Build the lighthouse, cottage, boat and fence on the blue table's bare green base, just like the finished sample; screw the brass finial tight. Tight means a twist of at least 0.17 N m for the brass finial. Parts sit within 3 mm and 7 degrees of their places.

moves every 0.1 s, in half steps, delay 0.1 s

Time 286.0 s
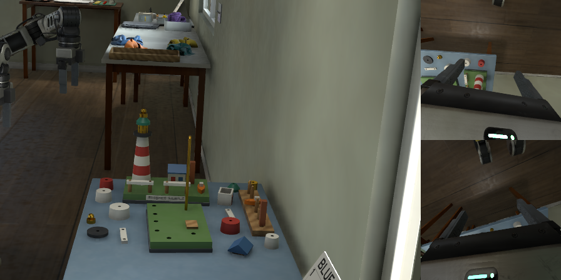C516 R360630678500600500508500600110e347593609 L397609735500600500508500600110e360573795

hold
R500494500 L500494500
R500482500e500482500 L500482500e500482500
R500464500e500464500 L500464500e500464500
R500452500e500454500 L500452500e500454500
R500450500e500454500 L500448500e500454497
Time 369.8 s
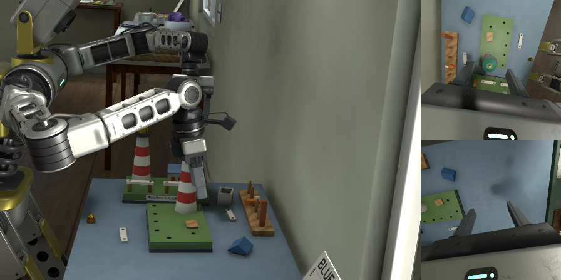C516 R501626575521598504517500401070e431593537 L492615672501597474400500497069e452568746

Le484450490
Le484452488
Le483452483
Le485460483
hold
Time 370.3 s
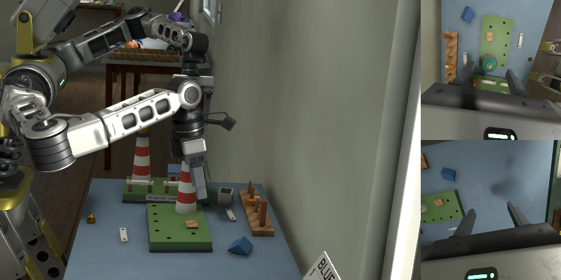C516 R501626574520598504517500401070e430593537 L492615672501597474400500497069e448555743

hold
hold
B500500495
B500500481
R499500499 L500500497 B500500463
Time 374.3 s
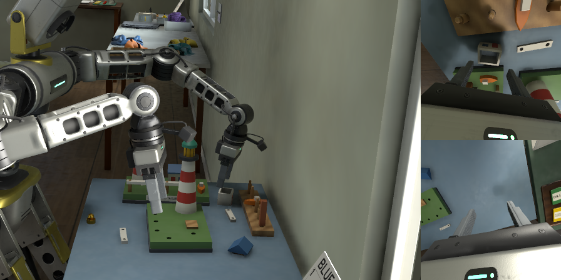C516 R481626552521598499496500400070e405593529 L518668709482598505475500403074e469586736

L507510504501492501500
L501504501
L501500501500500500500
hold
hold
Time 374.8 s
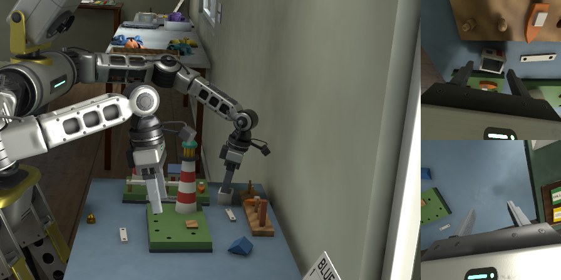C516 R481626552521598499496500400070e405593529 L521673711479598503486500401074e470590733

hold
hold
L500518497
L498534496500498500500
L498540496
L500534497
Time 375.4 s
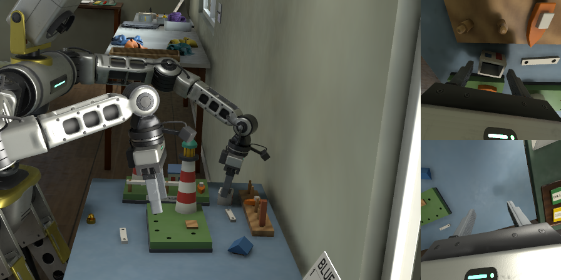C516 R481626552521598499496500400070e405593529 L521676711479598503486500401074e471592732

L500522500
hold
hold
hold
L500500500500500500460
L500500500500500500460
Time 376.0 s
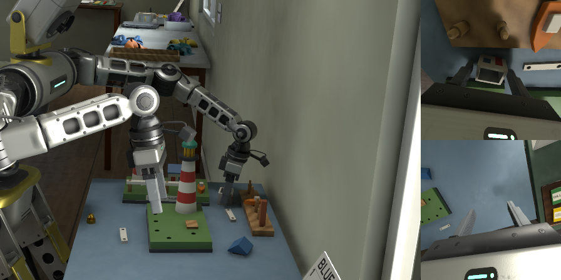C516 R481626552521598499496500400070e405593529 L521681710479598503486500401074e471596730

L500500500500500500460
L500500500500500500490
L500488500500502500490
L501468501500506500490
L506444497500514500500
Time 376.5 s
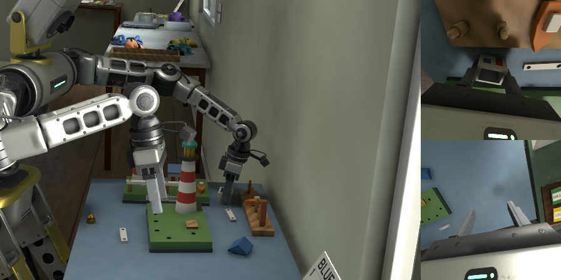C516 R481626552521598499496500400070e405593529 L521680710479598503486500401053e471595731

L510424487500524500500
L512416476500532500500
L509424462500534500500
L506438450501536501500
L504450446501536501500
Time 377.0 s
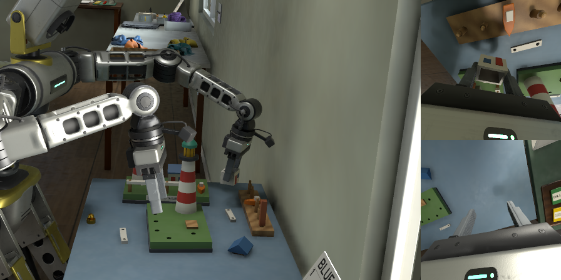C516 R481626552521598499496500400070e405593529 L523663707481598507466500406053e471585730

L502460446500536500500e505472463
L499468446500536500500
L496474446500536500500
L496480446499538501500
L495484448500538500500
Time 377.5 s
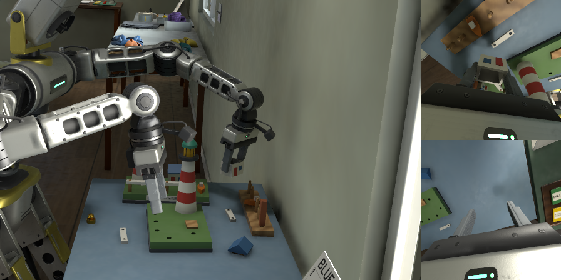C516 R481626552521598499496500400070e405593529 L523651690485598514434500425053e472578720

L493486449500536500500
L492488453500536500500
L491492455500536500500
L491494455500536500500
L489496456500536500500
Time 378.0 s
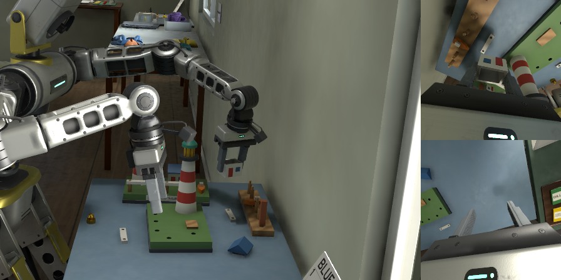C516 R481626552521598499496500400070e405593529 L521647677490598519412500453053e473576712

L489498459500536500500
L489500459500536500500
L488502461499536501500
L486504462500536500500
L488506463500536500500
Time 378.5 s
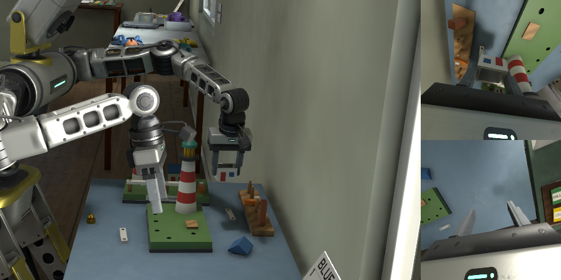C516 R481626552521598499496500400070e405593529 L518647665497598521401500486053e472576706

L485506464500536500500
L485508466500536500500
L485508469499538499500
L484512471500538500500
L482514472500536500500
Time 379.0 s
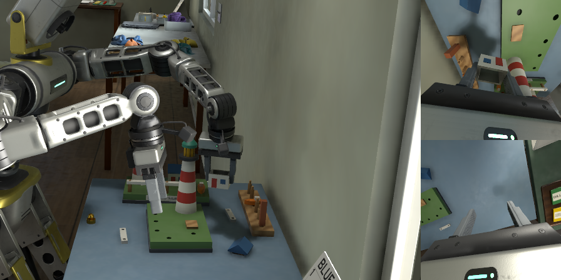C516 R481626552521598499496500400070e405593529 L514649656505598521402500522053e472576702

L482516472499536501500
L482516475499536501500
L481518479500536500500
L481518482500536500500e498496496
L483520483500536500500
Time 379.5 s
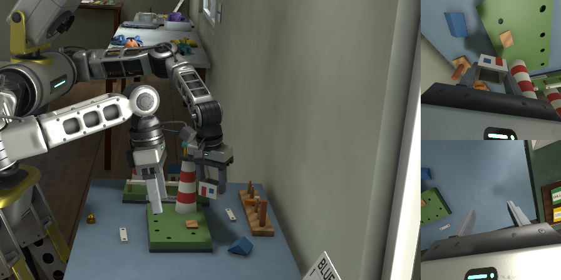C516 R481626552521598499496500400070e405593529 L509653649511598518416500554053e472577701

L481520485500536500500
L481522488500536500500
L481524491500536500500
L481524493500536500500
L484524496500536500500
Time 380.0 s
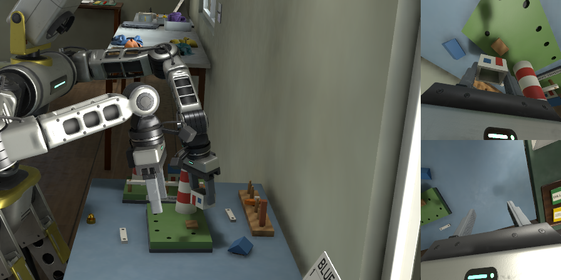C516 R481626552521598499496500400070e405593529 L503659645517598513440500580053e472577701

L484524499500536500500
L484526502500536500500
L486524503500536500500
L487524502500534500500
L490522502500528500500
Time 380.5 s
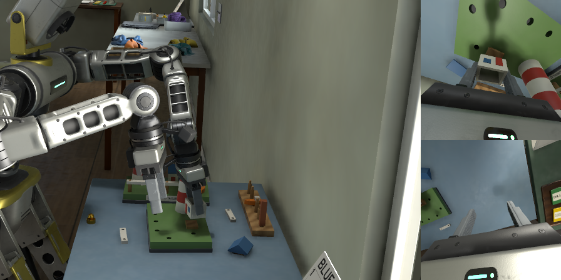C516 R481626552521598499496500400070e405593529 L499666645520598506471500596053e473579704

L496518502500520500500
L499512501500512500500
hold
hold
hold
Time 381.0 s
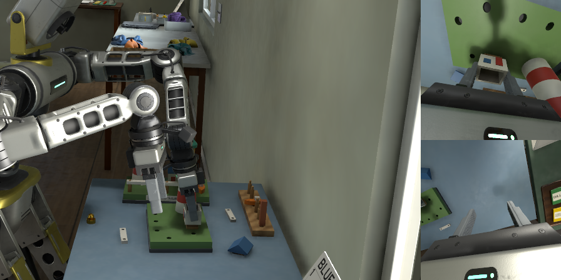C516 R481626552521598499496500400070e405593529 L498670645521598503487500599053e473581706

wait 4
L500506500
L500512500
L500514500
L500512500
L500512500
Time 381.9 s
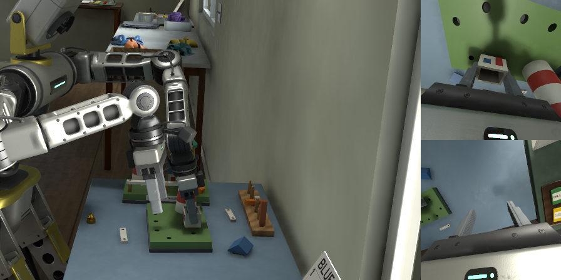C516 R481626552521598499496500400070e405593529 L498672645521598503487500599053e473583705

L500512500
L500508500
L500504500
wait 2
R500500500500500500508 L500504500500500500515
hold
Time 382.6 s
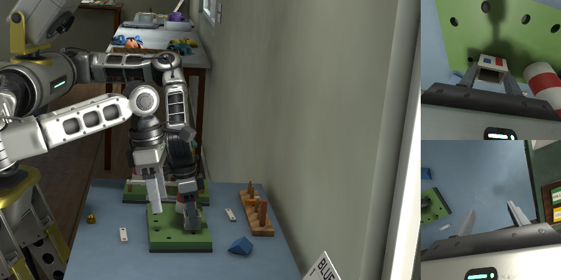C516 R481626552521598499496500400070e405593529 L498674645521598503487500599053e473584705

hold
hold
R500500500 L499488499
L500470500
L504450498500496500500
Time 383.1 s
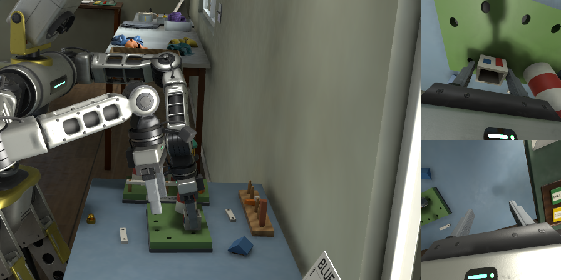C516 R481626552521598499496500400078e405593529 L498673645521598503487500599068e473584705

L514434494500488500500
R506506508500502500500 L525422494499480501500
R515514522500504500500 L541412498499474501500
R526526542500508500500 L545406510501472501500e491456497
R538538561500512500500 L540404525501470501500
